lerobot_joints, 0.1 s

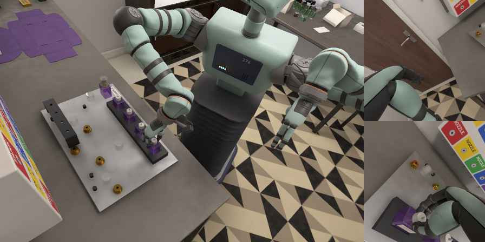R joints 115 47 -104 108 107 -97 148, 506 -114 91, -17 -1 -99, 82 -56 -14, 14, tips 12 26 105, 21 52 105, 6 52 105. L joints 98 92 -45 134 127 -110 104, 413 229 310, 0 0 -100, -100 0 0, 81, tips 13 10 103, 18 -89 104, 3 -90 105. Torso joints 185. Base. Camera 905 119 784, -60 -22 -77, -49 86 14
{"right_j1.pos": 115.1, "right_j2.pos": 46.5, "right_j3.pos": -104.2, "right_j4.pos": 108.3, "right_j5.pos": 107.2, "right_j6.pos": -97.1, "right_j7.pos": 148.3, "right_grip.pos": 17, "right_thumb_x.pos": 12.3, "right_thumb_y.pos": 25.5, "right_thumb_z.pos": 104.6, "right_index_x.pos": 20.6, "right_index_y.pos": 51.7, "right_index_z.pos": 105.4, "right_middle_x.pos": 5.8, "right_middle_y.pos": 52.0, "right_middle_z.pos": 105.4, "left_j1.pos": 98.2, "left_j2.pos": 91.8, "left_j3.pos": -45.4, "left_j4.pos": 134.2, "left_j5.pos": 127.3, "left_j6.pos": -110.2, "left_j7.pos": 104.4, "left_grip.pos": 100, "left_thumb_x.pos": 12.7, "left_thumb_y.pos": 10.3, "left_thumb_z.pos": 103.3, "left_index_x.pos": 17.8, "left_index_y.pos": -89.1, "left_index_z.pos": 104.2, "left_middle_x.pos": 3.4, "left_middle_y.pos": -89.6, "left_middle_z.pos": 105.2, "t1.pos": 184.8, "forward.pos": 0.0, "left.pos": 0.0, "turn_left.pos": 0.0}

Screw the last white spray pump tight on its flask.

{"right_j1.pos": 115.3, "right_j2.pos": 46.3, "right_j3.pos": -104.4, "right_j4.pos": 108.0, "right_j5.pos": 108.1, "right_j6.pos": -97.4, "right_j7.pos": 149.1, "right_grip.pos": 1, "right_thumb_x.pos": 13.6, "right_thumb_y.pos": 39.1, "right_thumb_z.pos": 100.6, "right_index_x.pos": 19.2, "right_index_y.pos": 45.7, "right_index_z.pos": 103.4, "right_middle_x.pos": 5.1, "right_middle_y.pos": 45.5, "right_middle_z.pos": 103.3, "left_j1.pos": 98.2, "left_j2.pos": 91.9, "left_j3.pos": -45.4, "left_j4.pos": 134.2, "left_j5.pos": 127.4, "left_j6.pos": -110.1, "left_j7.pos": 104.4, "left_grip.pos": 100, "left_thumb_x.pos": 12.7, "left_thumb_y.pos": 10.3, "left_thumb_z.pos": 103.3, "left_index_x.pos": 17.8, "left_index_y.pos": -89.1, "left_index_z.pos": 104.2, "left_middle_x.pos": 3.4, "left_middle_y.pos": -89.6, "left_middle_z.pos": 105.2, "t1.pos": 184.8, "forward.pos": 0.2, "left.pos": 0.1, "turn_left.pos": 0.0}
